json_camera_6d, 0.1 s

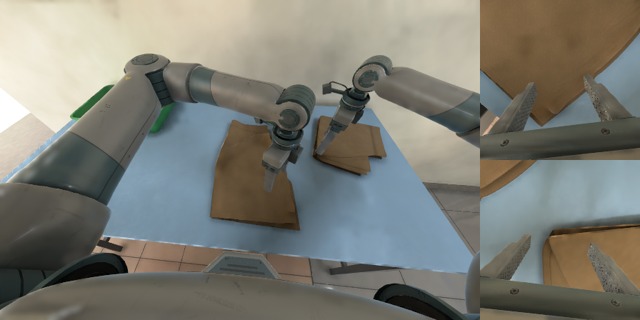R 326 -70 621, -5 58 81, 56 -66 51, 100. L 115 57 522, 3 62 78, 61 -63 48, 82. Base. Head 5 52. Camera 531, 0 -61 -79
{"right": {"position": [0.326, -0.070, 0.621], "rotation": [-0.828, -0.478, 0.293, 0.558, -0.655, 0.509], "gripper": 0.100}, "left": {"position": [0.115, 0.057, 0.522], "rotation": [-0.794, -0.462, 0.395, 0.607, -0.635, 0.479], "gripper": 0.082}, "base": [0.000, 0.000, 0.000], "head": [0.089, 0.909]}

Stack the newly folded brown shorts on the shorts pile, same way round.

{"right": {"position": [0.294, -0.050, 0.612], "rotation": [-0.900, -0.392, 0.192, 0.429, -0.709, 0.559], "gripper": 0.095}, "left": {"position": [0.073, 0.044, 0.538], "rotation": [-0.853, -0.385, 0.353, 0.520, -0.686, 0.508], "gripper": 0.082}, "base": [0.000, 0.000, 0.000], "head": [0.089, 0.909]}
